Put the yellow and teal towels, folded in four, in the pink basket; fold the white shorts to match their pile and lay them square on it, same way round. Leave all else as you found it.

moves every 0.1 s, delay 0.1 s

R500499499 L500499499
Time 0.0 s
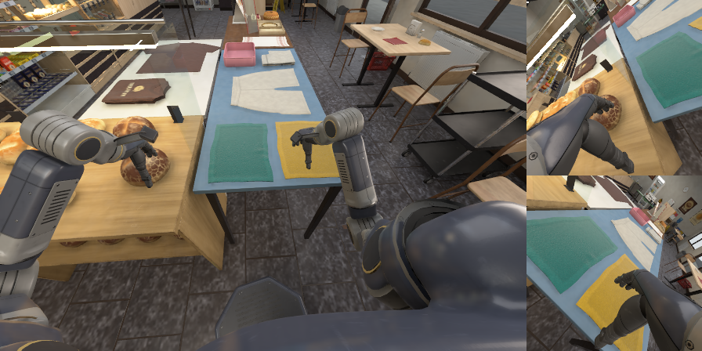C553 R536618361500600500472500596096t515488623i521606624m504606625r487607622l472604602e572622290 L419600330500600500528500404096t515512623i521394624m504394625r487393622l472396602e384591254 E483553

B503498499
B510493495
B519485489
L503501503 B528478484
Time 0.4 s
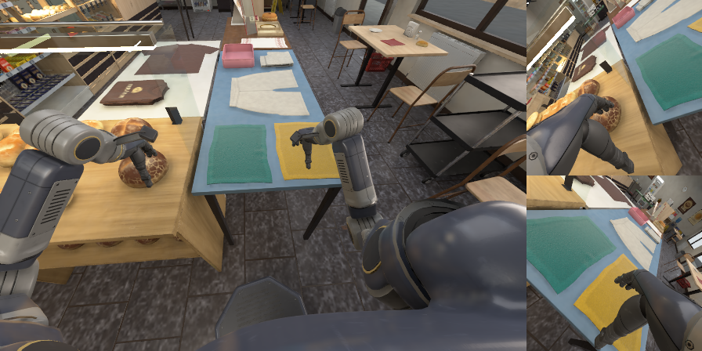C553 R536617362500600500472500596096t515488623i521606624m504606625r487607622l472604602e573622291 L419600331501600500528500404096t515512623i521394624m504394625r487393622l472396602e384591254 E483553

B536472480
B542468477
B547464475
B549462473
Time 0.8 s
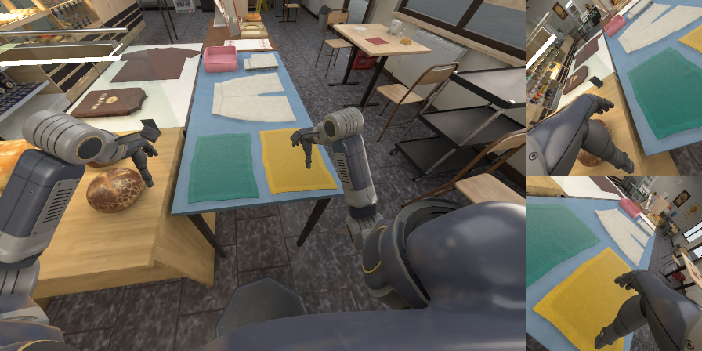C553 R536618361500600500472500596096t515488623i521606624m504606625r487607622l472604602e571622288 L419600331500600500528500404096t515512623i521394624m504394625r487393622l472396602e383591250 E483553

B550461473
R502500498 B549462473
B546464474
B541468477
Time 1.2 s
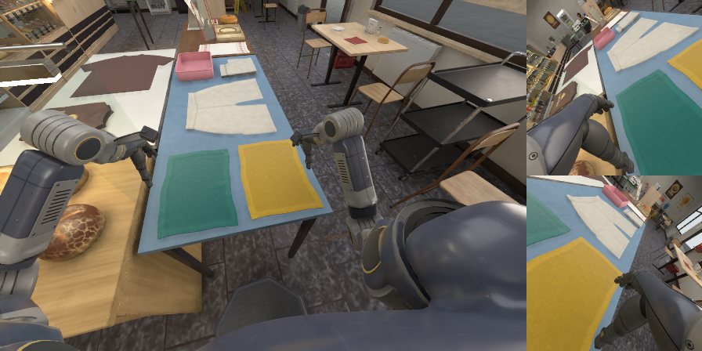C553 R536618360500600500472500596096t515488623i521606624m504606625r487607622l472604602e572622289 L419600330500600500528499404096t515512623i521394624m504394625r487393622l472396602e384591253 E483553

B535473481
B528478485
B520485489
B510493494
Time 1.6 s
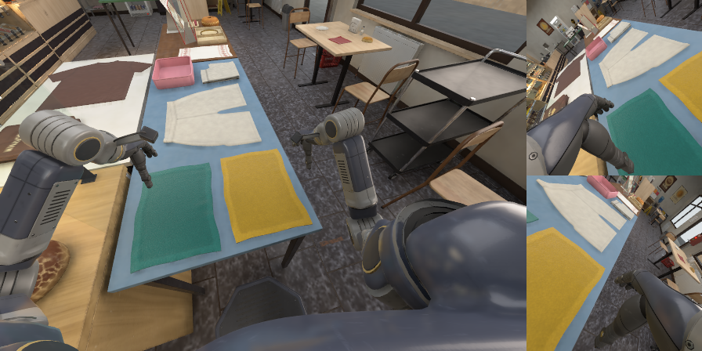C553 R536618360500600500472500596096t515488623i521606624m504606625r487607622l472604602e572622288 L419600329500600499528499404096t515512623i521394624m504394625r487393622l472396602e383591253 E483553

hold
hold
hold
hold
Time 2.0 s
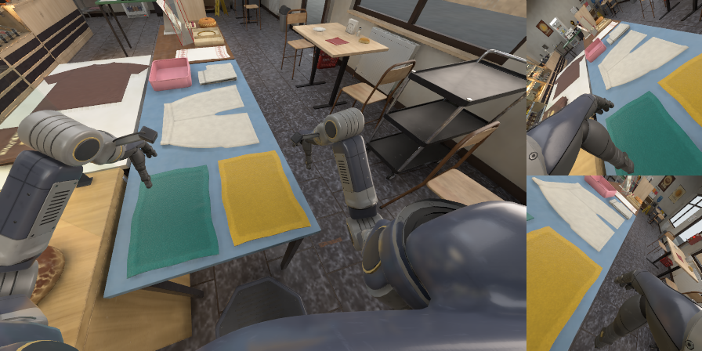C553 R536618361500600500472500596096t515488623i521606624m504606625r487607622l472604602e573622290 L419600330500600500528500404096t515512623i521394624m504394625r487393622l472396602e384591255 E483553

hold
hold
hold
hold
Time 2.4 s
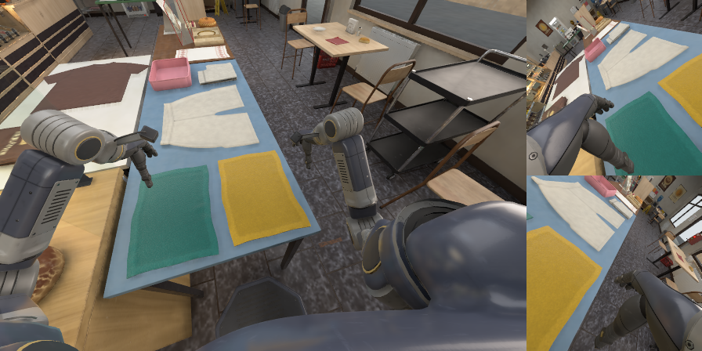C553 R536618361500600500472500596096t515488623i521606624m504606625r487607622l472604602e572622289 L419600330500600500528500404096t515512623i521394624m504394625r487393622l472396602e384591254 E483553

hold
hold
E508501
E530503
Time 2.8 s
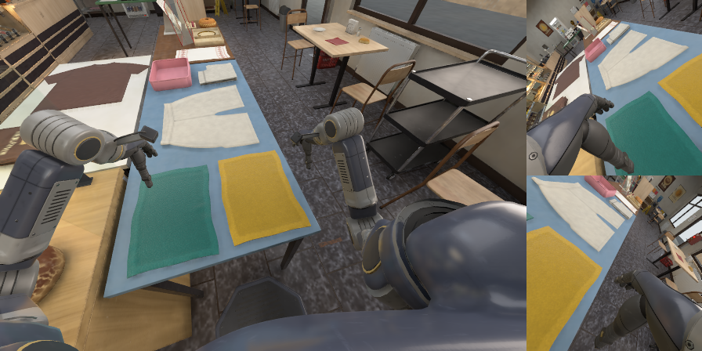C553 R536618361500600500472500596096t515488623i521606624m504606625r487607622l472604602e573622290 L419600330500600500528500404096t515512623i521394624m504394625r487393622l472396602e384591254 E484553

E554505
E565506
E553505
hold
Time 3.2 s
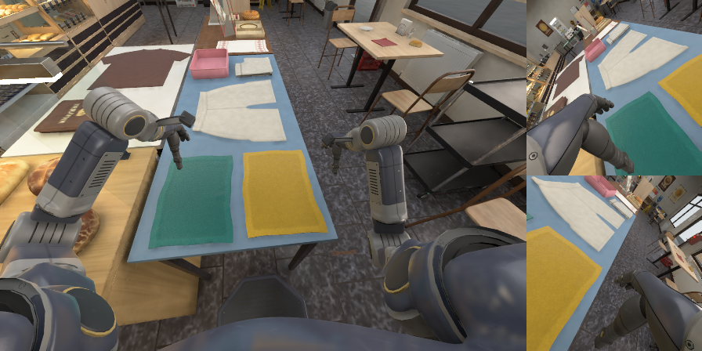C554 R564618350500600500493500600096t515488623i521606624m504606625r487607622l472604602e584621273 L442599346500600500507500400096t515512623i521394624m504394625r487393622l472396602e392590279 E496554

hold
hold
hold
hold
hold
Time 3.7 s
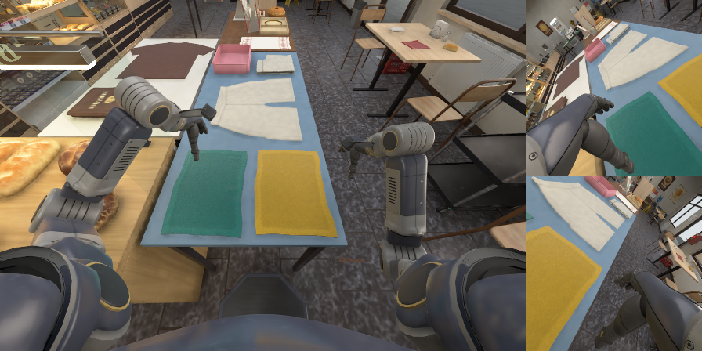C555 R572617345500600500501500600096t515488623i521606624m504606625r487607622l472604602e587621267 L451599350500600500499500400096t515512623i521394624m504394625r487393622l472396602e396590287 E500554

R499499500t500501500i500499500m500499500r500499500 L501500500t500499500i500501500m500501500r500501500
R497500505500499500500t500509501i500491501m500491500r500491500l500493504 L509501504500501500500t500491501i500509501m500509500r500509500l500507504
R495500512500498500500t500511501i500487501m500488500r500488500l500491505 L518502510500502500500t500489501i500513501m500512500r500512500l500509505
R493501519500497500500t500515501i500486501m500488500r500488500l501491504 L527505517500504500500t500485501i500514501m500512500r500512500l501509504
R491502524500496500500t500513500i500488500m500488500r500488500l501490504 L533508521500505500500t500487500i500512500m500512500r500512500l501510504
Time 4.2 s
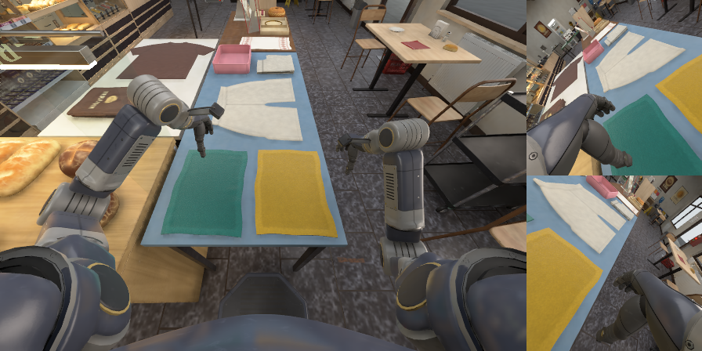C555 R570618351500600499498501600080t515499624i521593626m504595625r488595622l472596607e587619271 L458601354500600499496499400080t515501624i521407625m504405625r488405622l472404607e400589292 E500554

R490504524501496500500t500513500i500489500m500488500r500488500l500492503 L535510522501504500500t500487500i500512500m500512500r500512500l500508503
R490505523501496500500t500513500i500489500m500488500r500488500l500487502 L534512521501504500500t500487500i500511500m500512500r500512500l500513502e521496518
R490506521501496500500t500512500i500489500m500488500r500488500l500487500 L531514519501504500500t500488500i500511500m500512500r500512500l500513500
R490507520501497500500t500503500i500499500m500499500r500494500l500494499 L529515519501504500500t500497500i500501500m500501500r500506500l500507499
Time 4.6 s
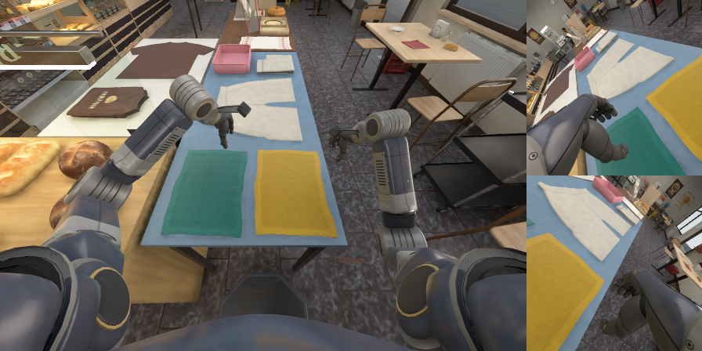C555 R566621361500600500492500600050t515515624i521579626m504581625r488581622l473581610e586616277 L473607364500600500490500401049t515485624i521421626m504420625r488419622l473419610e410588300 E500554

R491509519500497500500t501514498i500493499m500497499r500495500l500496499 L528517518500504500500t501486498i500507499m500503499r500506500l500504499
R492509519500497500500t500502500i500497500m500496500r500497500l500498500 L526518517500503500500t500498500i500503500m500504500
R492510518501497500500t501510498i500492499m500494499 L524520516501503499500t500490498i500508499m500506499
R493511516501497500500t499496500i500500501m500498500 L523521515501503499500t499504500i500500501m500502500
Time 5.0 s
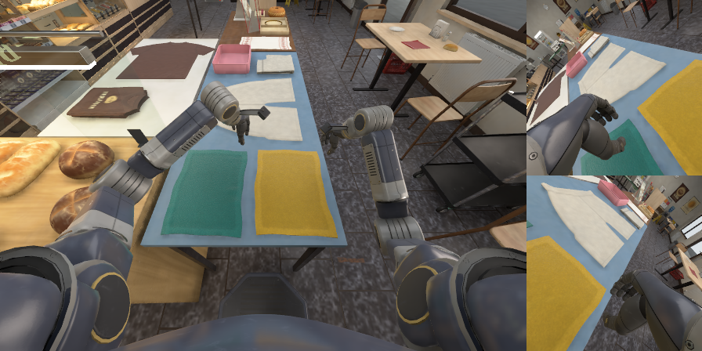C555 R562625370500600500487501599037t516523624i521573625m504576625r488575622l472577609e585614281 L485615372500600499484499401037t515477624i521427625m504424625r488425622l473423609e419589304 E500554

R494512514t499497500i500501500m500499500 L521521515501502500500i500499500m500501500e517501507
R493512513501498500500t499495501 L519522514501502500500t500505501
R494513513500498500500 L517523513501502500500t500502501
R495514512500498500500 L516524512500502500500
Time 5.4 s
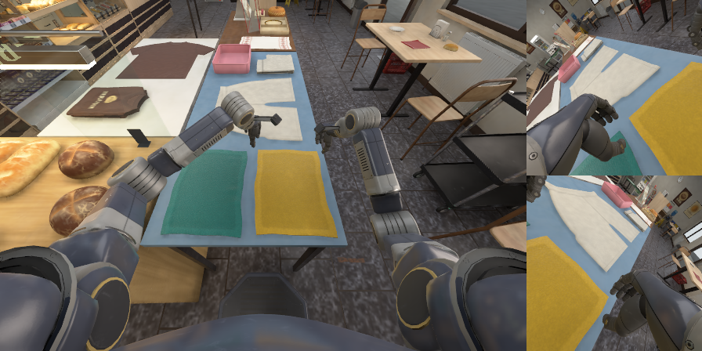C555 R559631377500600499483501599040t515519624i521574625m504575625r488575622l473577609e583613284 L494625379499600500481500402040t515481624i521426625m504425625r488425622l473423609e427590307 E500554

R495516510 L515525511500502499500
R495518509501499500500 L513527510
R496520507501499500500 L510528508501501500500
R497520505500499500500e499500500 L508526506
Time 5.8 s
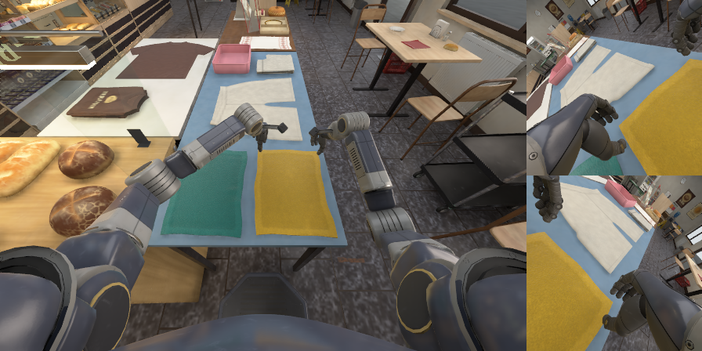C555 R558638381500600500482500598040t515519624i521574625m504575625r488575622l473577609e581613285 L500636384500600499479499402040t515481624i521426625m504425625r488425622l473423609e433592307 E500554

R498516503 L505520504
R499510501 L502513503
R498505499 L501507500
hold
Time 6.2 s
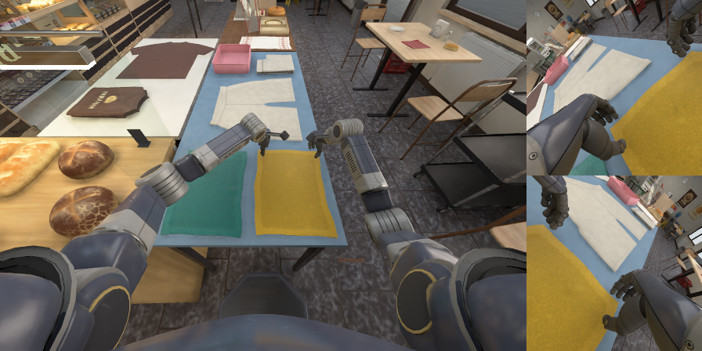C555 R557645383500600499481501598040t515519624i521574625m504575625r488575622l473577609e581614284 L502645386500600500478500402040t515481624i521426625m504425625r488425622l473423609e437595307 E500554

hold
hold
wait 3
R499498498 L499498499
hold
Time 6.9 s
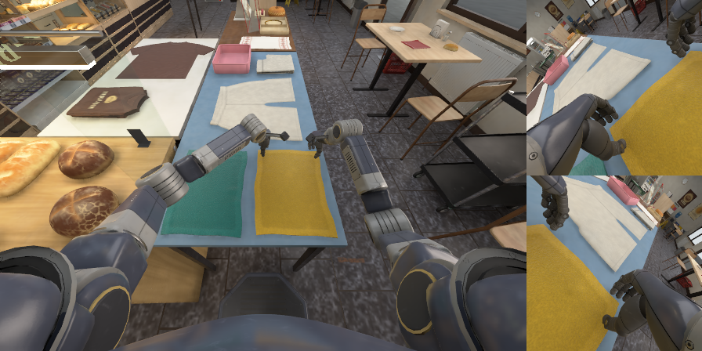C555 R557645383500600499481501598040t515519624i521574625m504575625r488575622l473577609e581614284 L502645386500600500478500402040t515481624i521426625m504425625r488425622l473423609e437595307 E500554

hold
R500499499
hold
L499500498
R499504499501499500500 L499504498500501500500
R499509500 L499509498e500500500
R500511500 L500511498
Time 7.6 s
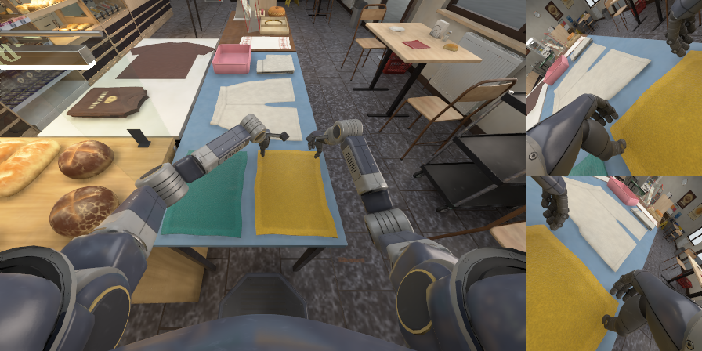C555 R557646383500600500480500598040t515519624i521574625m504575625r488575622l473577609e580614284 L502646386500600500477500403040t515481624i521426625m504425625r488425622l473423609e437595307 E500554

R500509500 L499509499
R499506499 L500506499
hold
L499499498
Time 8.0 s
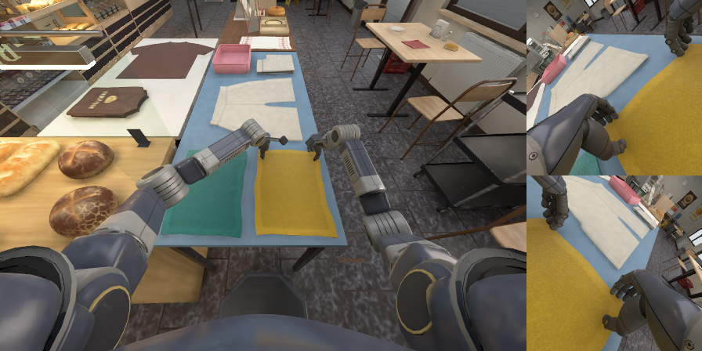C555 R557649383500600500480500598040t515519624i521574625m504575625r488575622l473577609e580615283 L502649385500600500477500403040t515481624i521426625m504425625r488425622l473423609e437596306 E500554

hold
hold
R500500499 L500500499
R500502499 L500501499
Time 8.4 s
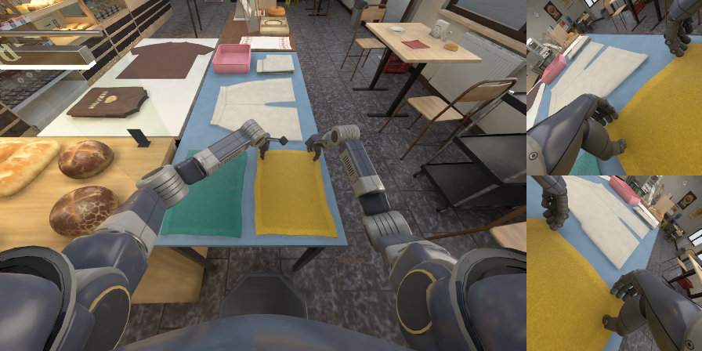C555 R557649383500600500480500598040t515519624i521574625m504575625r488575622l473577609e580615283 L502649385500600500477500403040t515481624i521426625m504425625r488425622l473423609e437596306 E500554

R500503499 L500501499
R499503498
R499503498 L499501499
R500503499
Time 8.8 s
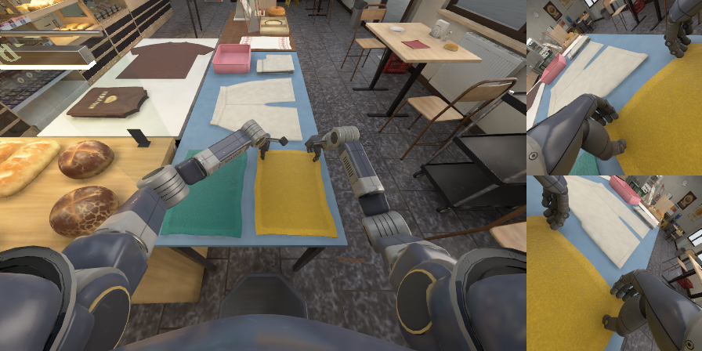C555 R557651383500600501480499598040t514519624i521574625m504575625r488575622l473577609e580615283 L502650385500600500477500403040t515481624i521426625m504425625r488425622l473423609e438596306 E500554

R500503499
L500501499
R500504499t501500500
Rt501500501 L500501499
